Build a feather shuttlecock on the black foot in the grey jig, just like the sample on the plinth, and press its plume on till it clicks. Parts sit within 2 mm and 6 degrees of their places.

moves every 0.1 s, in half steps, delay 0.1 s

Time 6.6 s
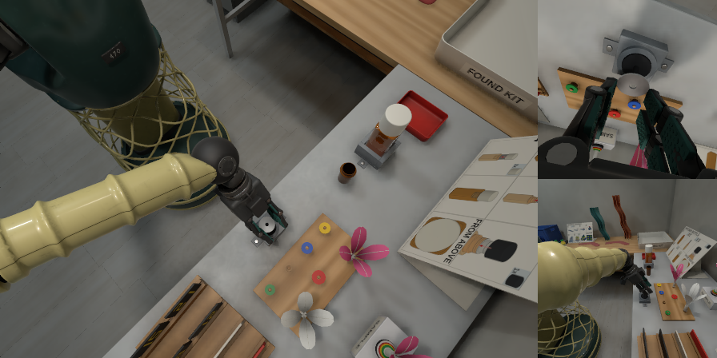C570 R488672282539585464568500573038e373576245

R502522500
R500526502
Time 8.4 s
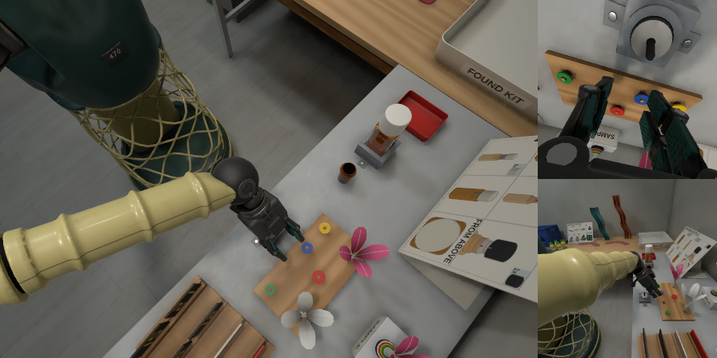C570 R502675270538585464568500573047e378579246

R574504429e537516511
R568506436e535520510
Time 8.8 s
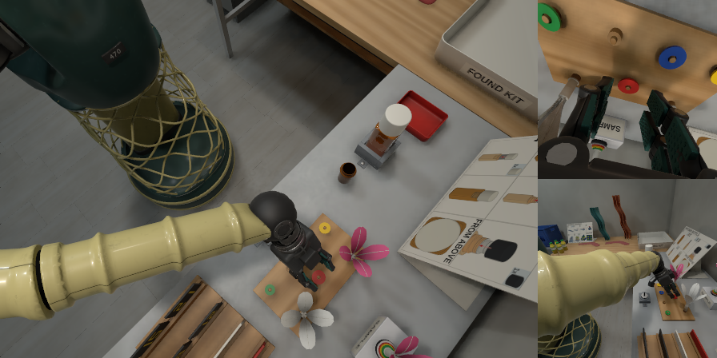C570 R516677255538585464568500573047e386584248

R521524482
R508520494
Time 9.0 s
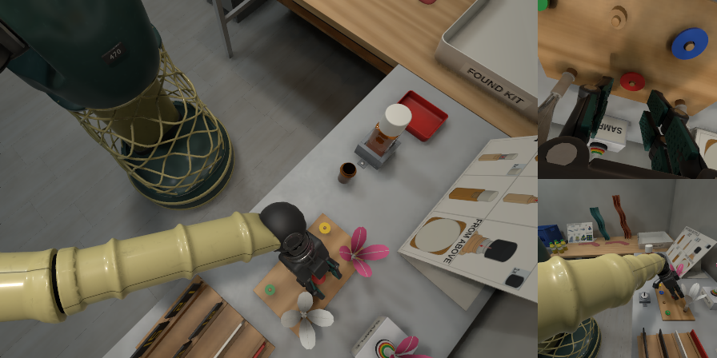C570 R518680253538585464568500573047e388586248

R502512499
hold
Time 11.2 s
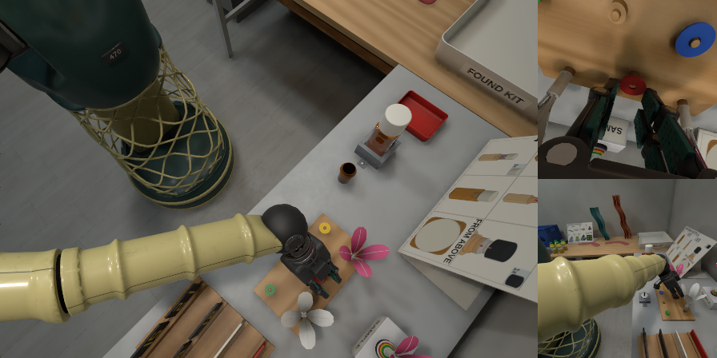C570 R518678254539585464568500573032e387584248

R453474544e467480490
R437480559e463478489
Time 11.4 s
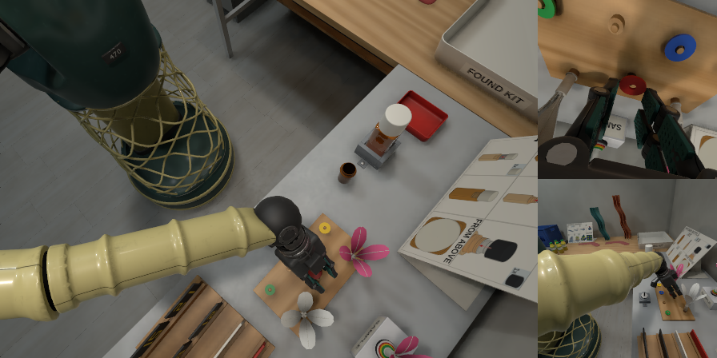C570 R513675259539585464568500573032e384582247

R431486568e462480489
R428488571
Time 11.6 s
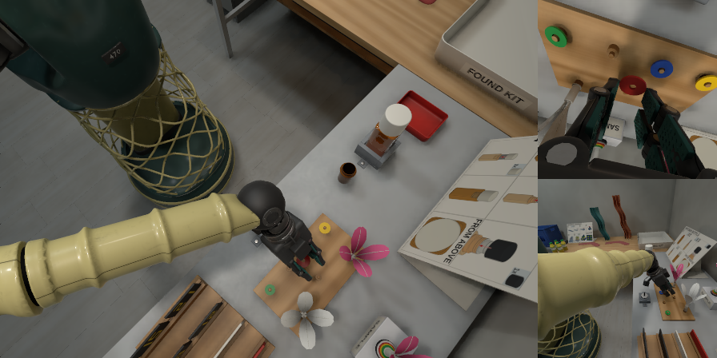C570 R505673266539584464568500573032e379579246

R428488569
R431488566
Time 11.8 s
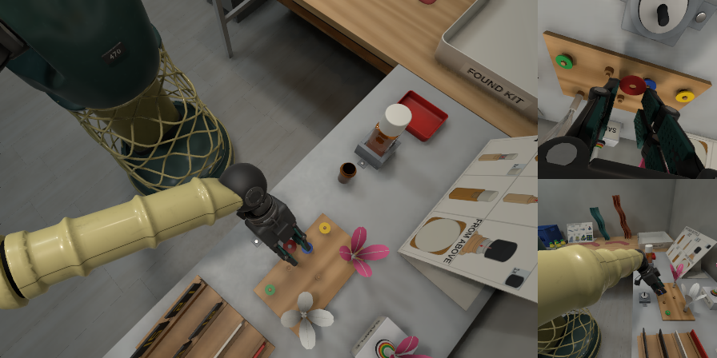C570 R497672274539584464568500573032e376577246

R444490555e477488495
R462494538
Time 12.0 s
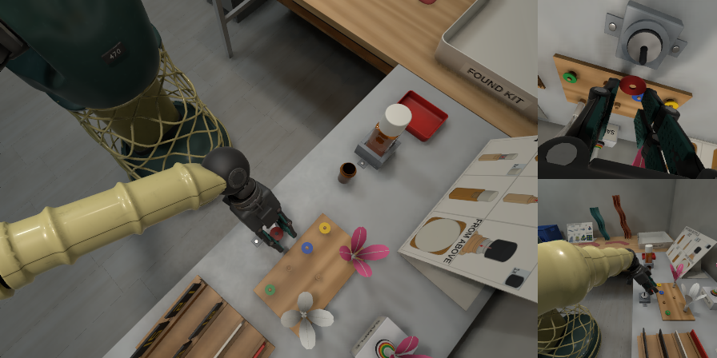C570 R491671280539584464568500573032e373575245

R479498520
hold
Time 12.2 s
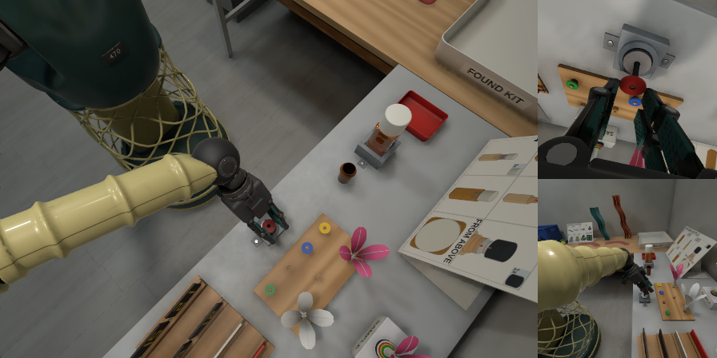C570 R489670282539585464568500573032e372574245

hold
hold
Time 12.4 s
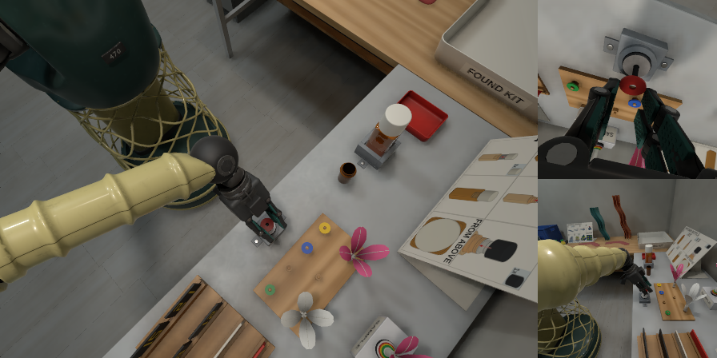C570 R488670282539585464568500573032e372574245

R500500502
hold
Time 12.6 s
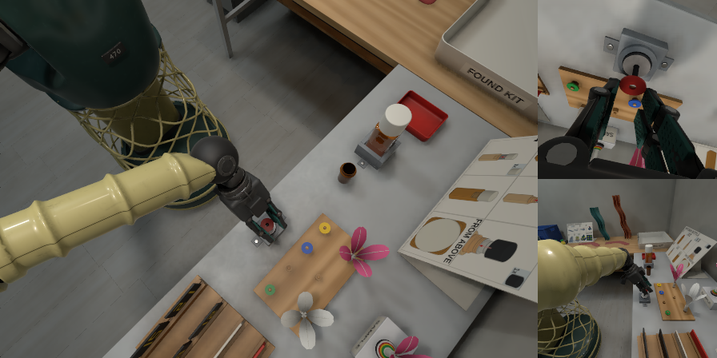C570 R488670283539585464568500573032e372574245

R500500502
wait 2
R501506502
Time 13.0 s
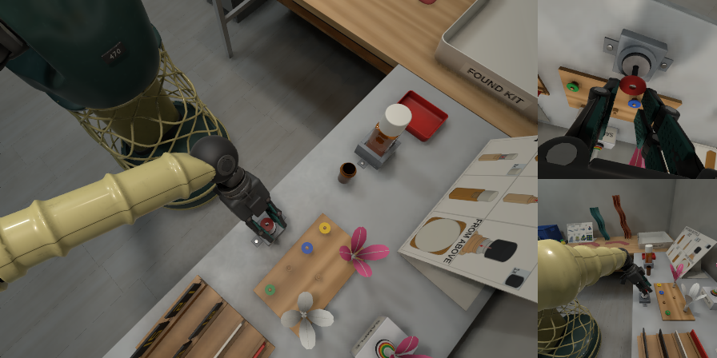C570 R488670283539585464568500573032e372574245

R501512502
R500516502
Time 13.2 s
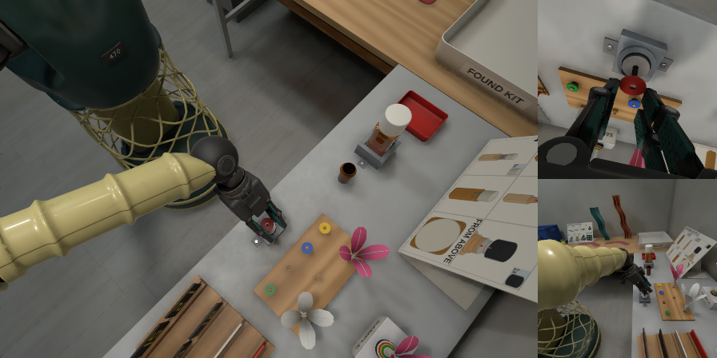C570 R488671283539585464568500573032e373575245

R500518500
R500522500
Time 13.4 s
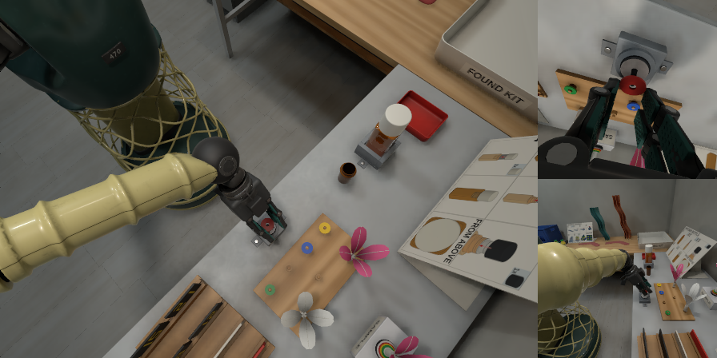C570 R488673283539585464568500573032e374576245

R500524502
R500520502
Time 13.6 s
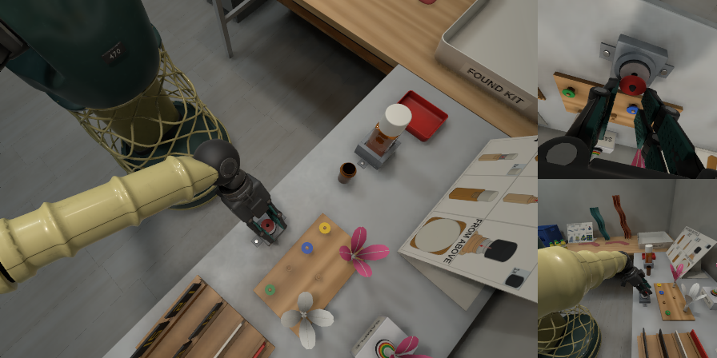C570 R488676283539585464568500573032e374577245

R500514500
R500508500
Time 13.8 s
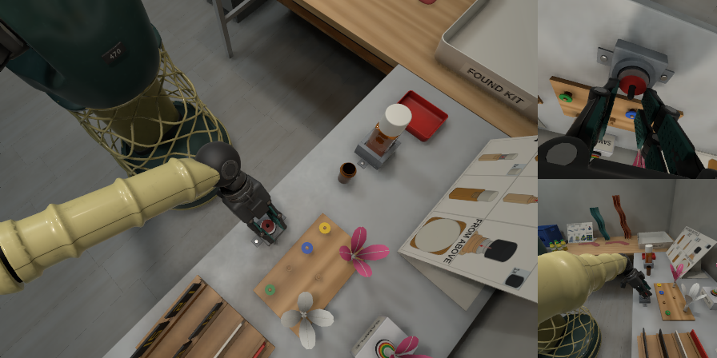C570 R488678283539585464568500573032e375578245

hold
hold
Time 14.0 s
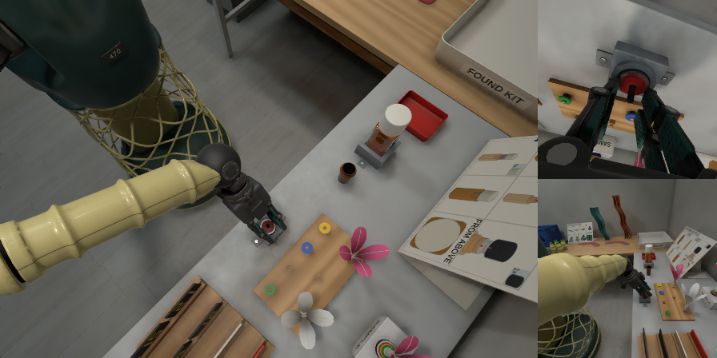C570 R488679283539585464568500573032e375578245

hold
R500500500500500500511
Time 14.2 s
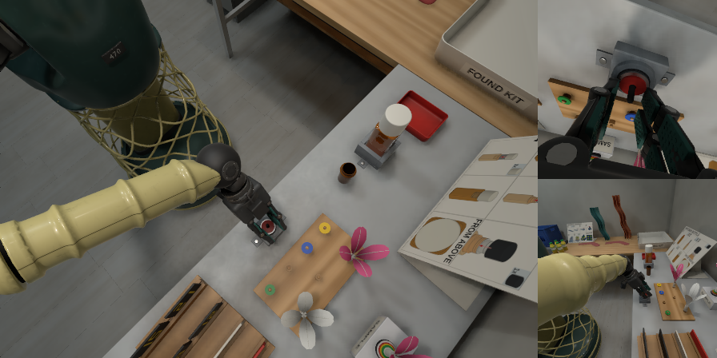C570 R488679283539585464568500573032e375578245

hold
hold
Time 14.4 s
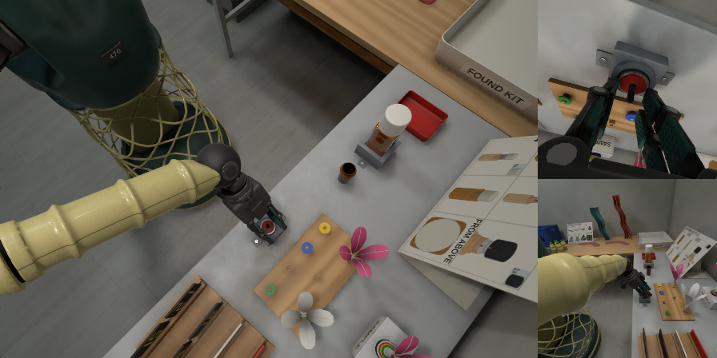C570 R488679283539585464568500573043e375578245

hold
R502496500
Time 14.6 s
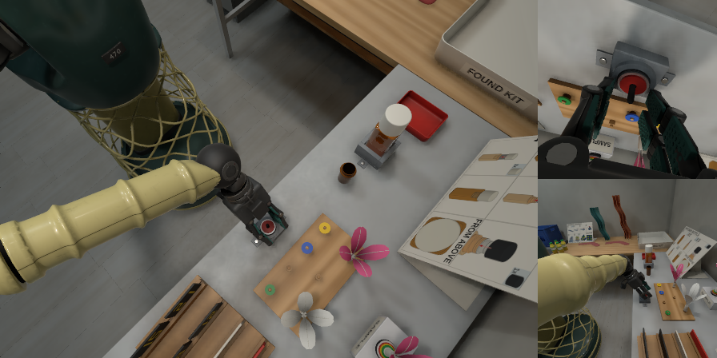C570 R488679283539585464568500573043e375578245

R509486496e500500500
R526480494
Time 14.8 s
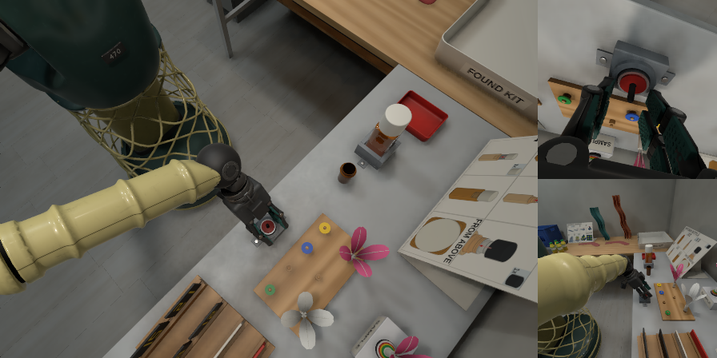C570 R489677282539585464568500573043e375578245

R556482499
R583488507
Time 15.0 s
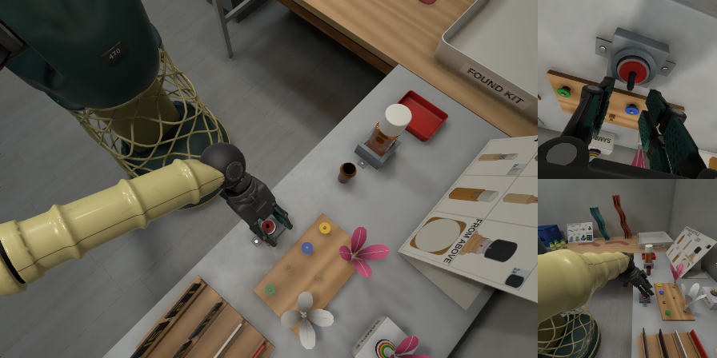C570 R494675282539585464568500573043e379577246

R597496515e577512530
R597504517
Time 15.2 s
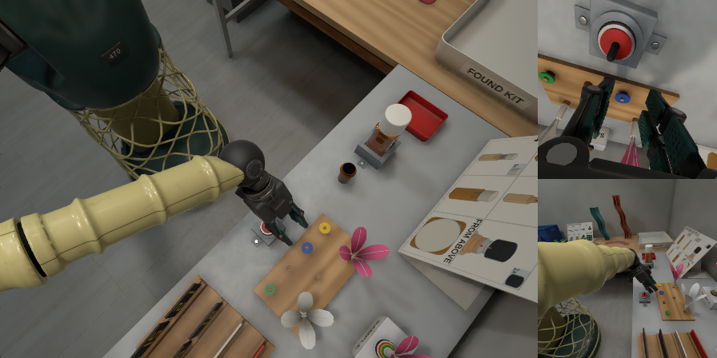C570 R505675283538585464568500573043e387578250

R589510513
R579510506
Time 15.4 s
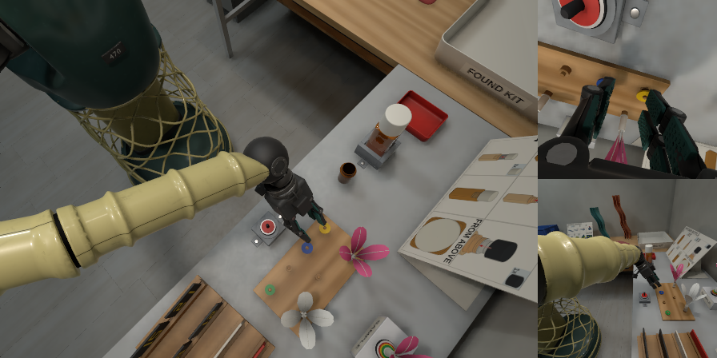C570 R516676284538585464568500573043e396580254

R552518496
R528524486
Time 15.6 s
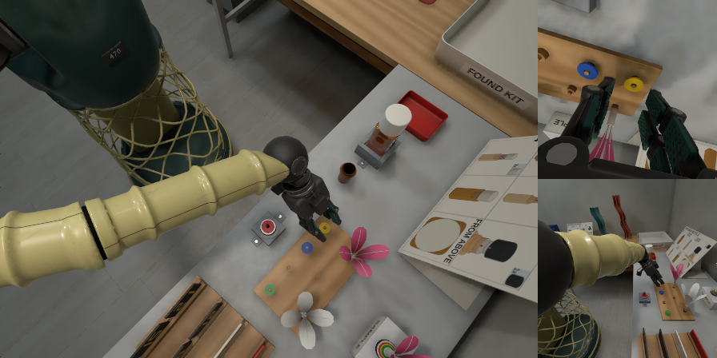C570 R522678284538585464568501573043e401582256

R511524488
R506518493
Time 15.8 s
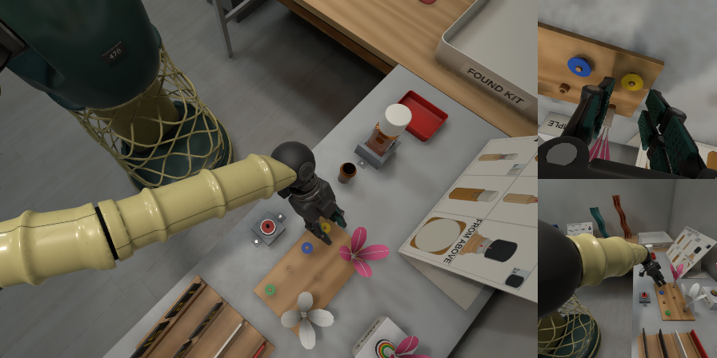C570 R523680282538585464568500573043e402584256

R502510499
hold
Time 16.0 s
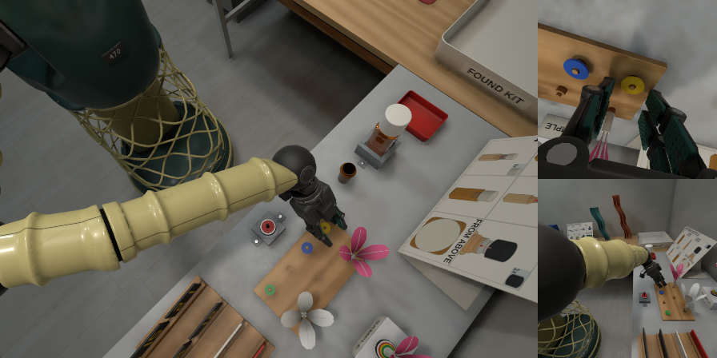C570 R524682282538585464568500573043e402584256

hold
hold
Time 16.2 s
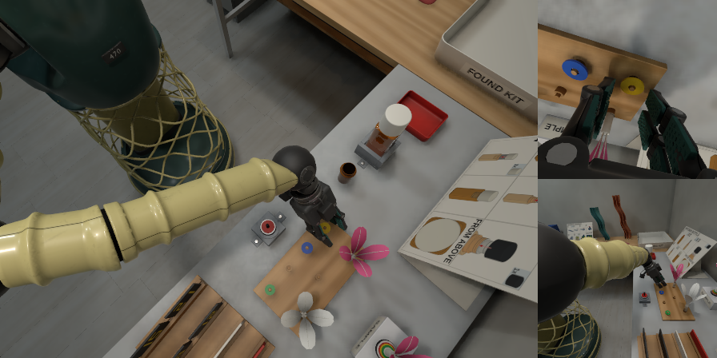C570 R524682282539585464568500573043e402584256

hold
hold
R500498500
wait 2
R502500500500500500482
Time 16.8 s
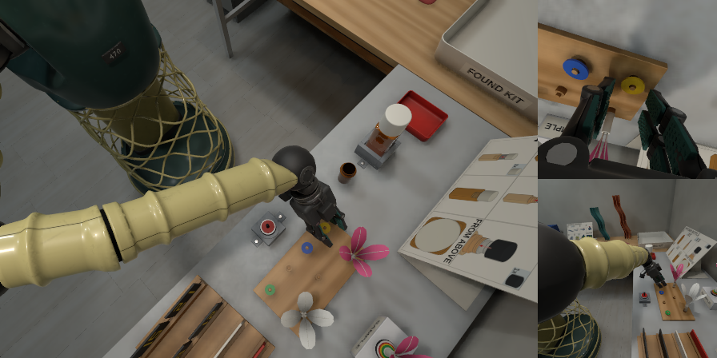C570 R524682282539585464568500573043e402584256

hold
R500500500
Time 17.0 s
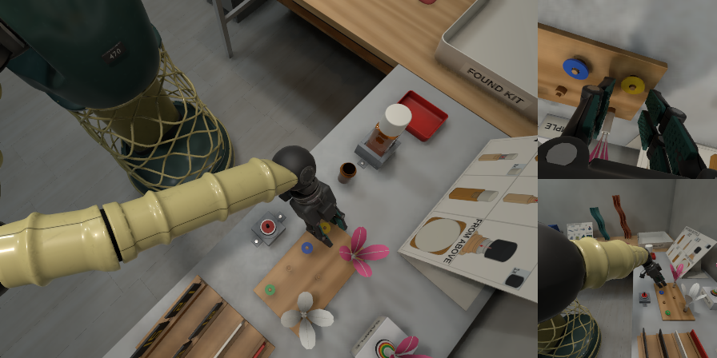C570 R524682282539585464568500573029e402584256

hold
hold
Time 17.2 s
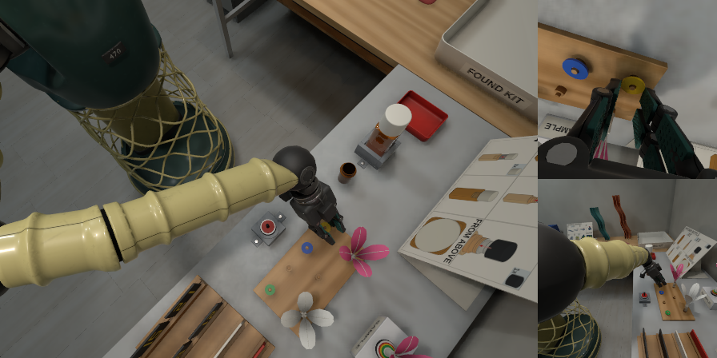C570 R524682282539585464568500573028e402584256

R500498500500500500496
hold
R500490500
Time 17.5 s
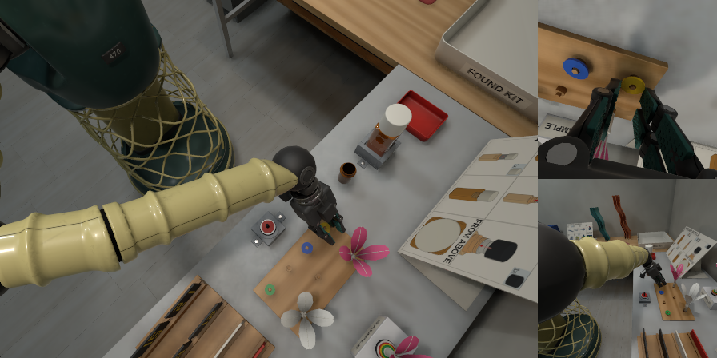C570 R524681282539585464568500573028e402584256

R500480502
R485474501e483490492
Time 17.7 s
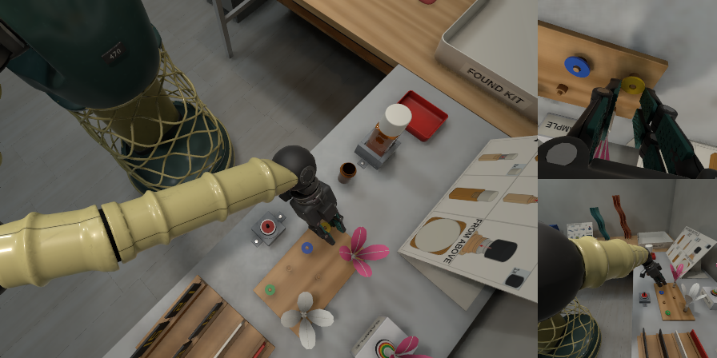C570 R524679282539585464568500573028e402583256

R467472500
R442476501
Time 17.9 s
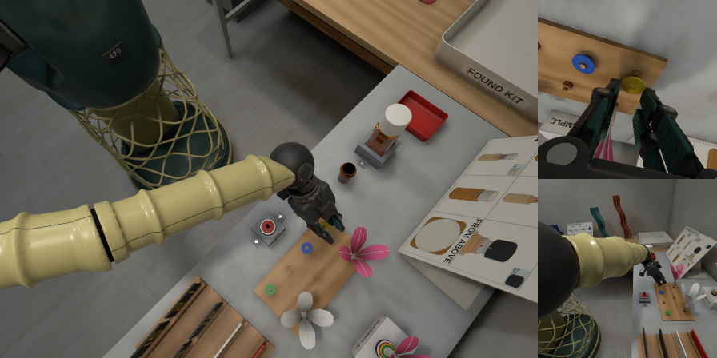C570 R521676282539585464568500573028e398582255

R421480502
R413484502
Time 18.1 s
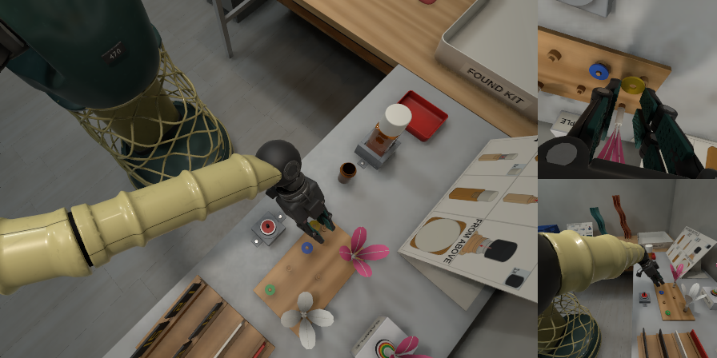C570 R512674282539585464568500573028e392579252

R412486500e431486471
R416488499
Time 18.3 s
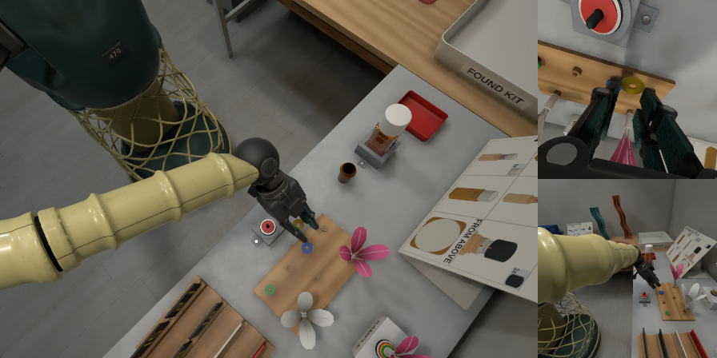C570 R502672283539585464568500573028e384577249

R422490500
R442492503
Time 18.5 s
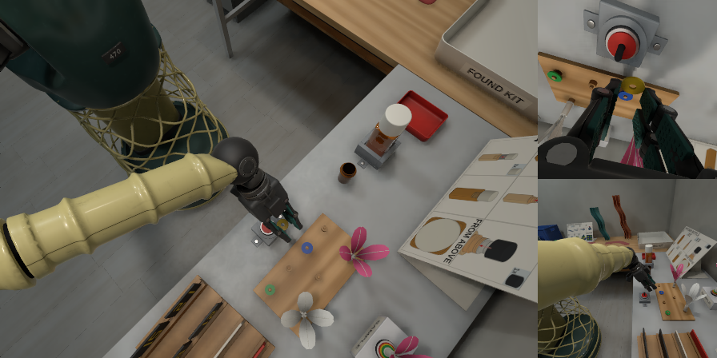C570 R494671283539585464568500573028e377575246

R463496501
R482498500
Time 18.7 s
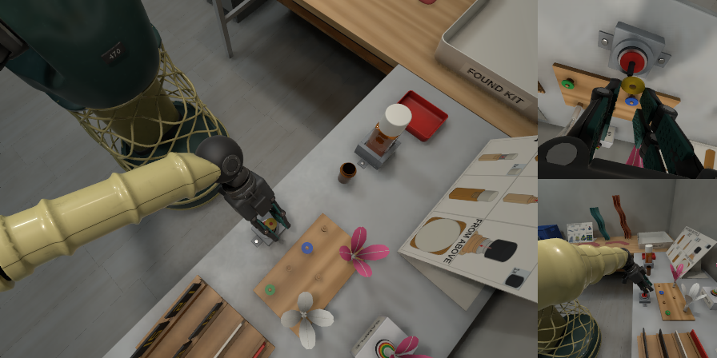C570 R489671283539585464568500573028e373574245

hold
hold
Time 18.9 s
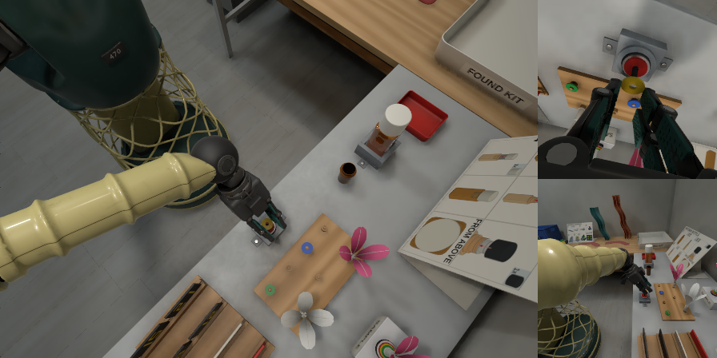C570 R488671283539585464568500573028e373574245

hold
R502506500
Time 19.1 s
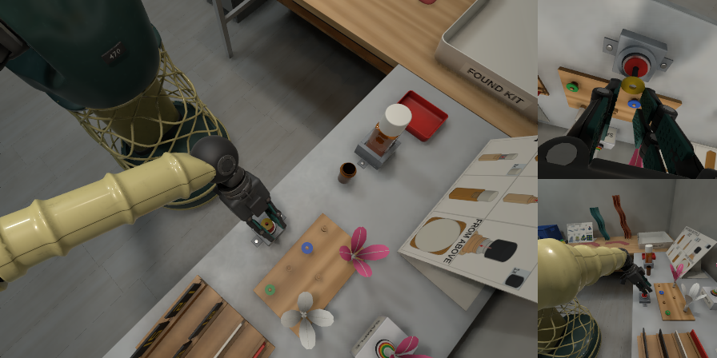C570 R488671283539585464568500573028e373574245

R502510499
R500514498
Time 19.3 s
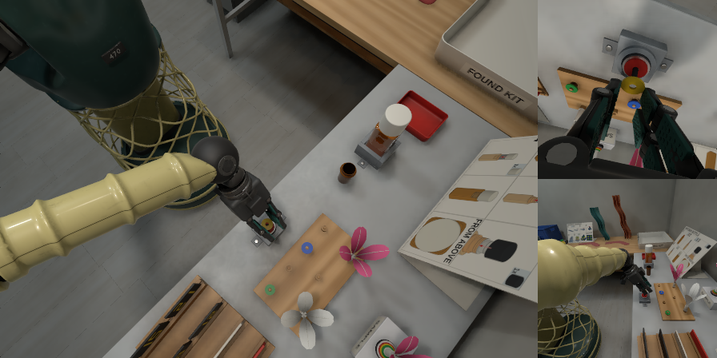C570 R489672283539585464568500573028e373575245

R500516500
R500518502e505518497
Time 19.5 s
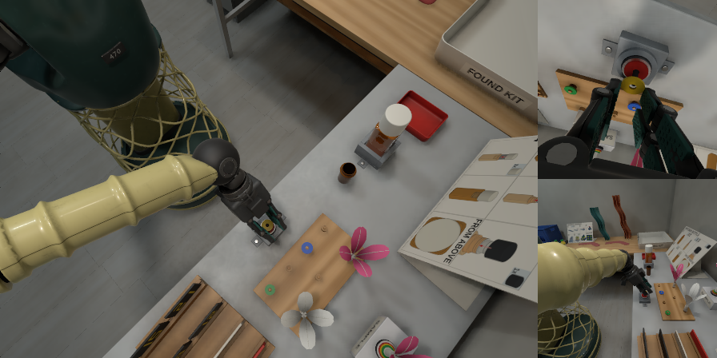C570 R489674282539585464568500573028e373575245

R500520502
R500520500
